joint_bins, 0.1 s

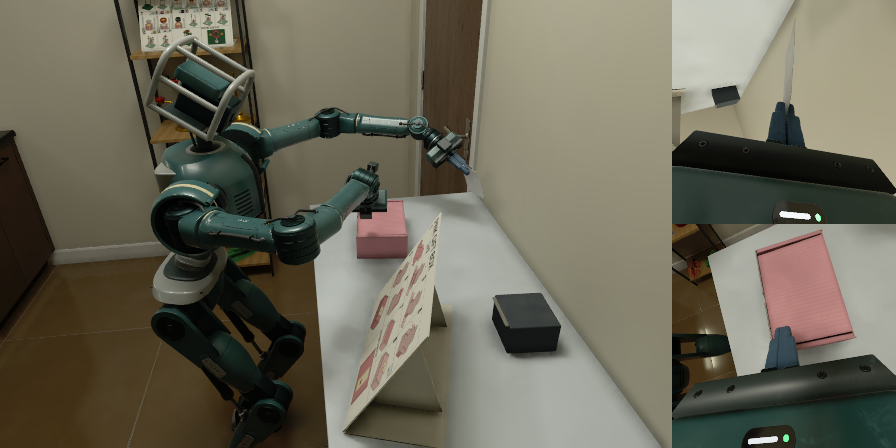R joints 98 28 -94 99 -66 52 -27, 442 53 139, -2 64 -77, 100 3 0, 0. L joints 95 42 -97 55 -41 36 -84, 733 251 188, 69 -58 -44, 72 48 50, 0. Torso joints 349. Base. Camera 532 -1216 826, -12 86 -49, 99 11 -5

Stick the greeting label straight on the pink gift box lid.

128 128 128 128 128 128 128 0 128 128 128 128 128 128 128 0 128 128 128 128
